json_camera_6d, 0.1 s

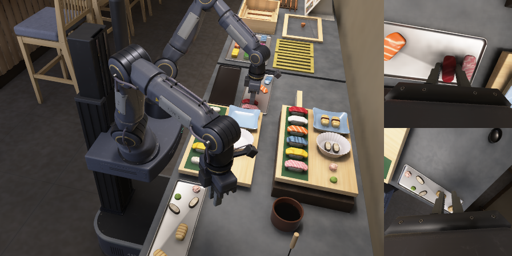R 61 183 898, -1 76 65, 43 59 -68, 16. L 265 -122 1511, -2 76 65, -22 63 -75, 34. Base. Camera 1753, 2 -76 -65
{"right": {"position": [0.061, 0.183, 0.898], "rotation": [0.901, -0.273, 0.338, 0.435, 0.590, -0.681], "gripper": 0.016}, "left": {"position": [0.265, -0.122, 1.511], "rotation": [0.975, 0.158, -0.154, -0.220, 0.628, -0.746], "gripper": 0.034}, "base": [0.000, 0.000, 0.000]}

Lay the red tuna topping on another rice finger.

{"right": {"position": [0.061, 0.184, 0.898], "rotation": [0.901, -0.274, 0.338, 0.435, 0.590, -0.681], "gripper": 0.016}, "left": {"position": [0.266, -0.121, 1.511], "rotation": [0.975, 0.160, -0.153, -0.220, 0.628, -0.747], "gripper": 0.025}, "base": [0.000, 0.000, 0.000]}
